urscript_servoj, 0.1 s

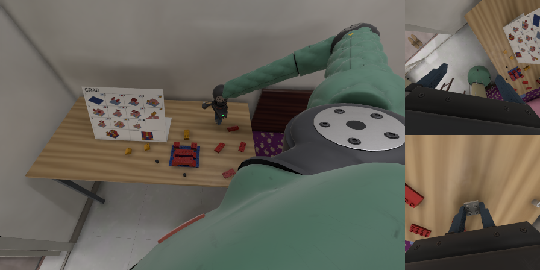R joints 71 75 -110 107 70 -54 -34, 569 -538 772, 0 0 -100, 96 -29 0, 31. L joints 109 57 -95 107 103 -98 50, 733 322 1315, 0 0 -100, 0 -100 0, 110. Torso joints 803. Head -39 54. Camera 118 -47 1552, 45 -37 -82, -63 -78 0
servoj([1.2313, 1.3166, -1.9272, 1.8656, 1.2297, -0.9479, -0.5973]) # right
rq_move(184) # right
servoj([1.8969, 1.0013, -1.6510, 1.8645, 1.7916, -1.7030, 0.8709]) # left
rq_move(0) # left
set_torso([0.803])
set_head([-0.6826, 0.9493])

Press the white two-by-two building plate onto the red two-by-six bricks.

servoj([1.2255, 1.2833, -1.9196, 1.9440, 1.1743, -0.9869, -0.3942]) # right
rq_move(254) # right
servoj([1.8972, 1.0007, -1.6510, 1.8651, 1.7914, -1.7030, 0.8720]) # left
set_head([-0.6812, 0.9491])
